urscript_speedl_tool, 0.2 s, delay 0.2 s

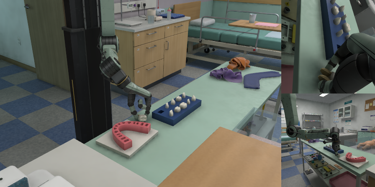R 2 580 1044, 7 97 -23, 95 0 30, 11, tips 19 36 148, 20 78 149, 9 54 77, -13 51 69. Camera 605, 0 41 91, 100 0 0

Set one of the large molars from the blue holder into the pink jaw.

speedl(in_tool([0.001, 0.013, 0.000, 0.18, -0.02, 0.69]), a=5)
rq_move(255)
set_thumb([0.000, 0.000, 0.000])
set_index([0.000, 0.000, 0.000])
set_middle([0.000, 0.000, 0.000])
set_ring([0.000, 0.000, 0.000])
